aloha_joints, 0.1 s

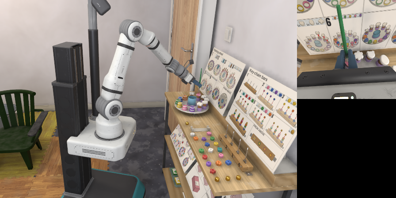R joints -48 13 118 -99 25 119, 546 397 140, 78 25 -57, 30 -95 0, 8. Torso joints 290. Base. Camera 473 -1038 655, -16 90 -41, 98 18 2
[-0.841, 0.232, 2.059, -1.729, 0.438, 2.071, 0.07, 0.290, 0.000, 0.000, 0.000]

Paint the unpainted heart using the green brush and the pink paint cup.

[-0.839, 0.229, 2.065, -1.722, 0.439, 2.063, 0.00, 0.290, 0.000, 0.000, 0.000]
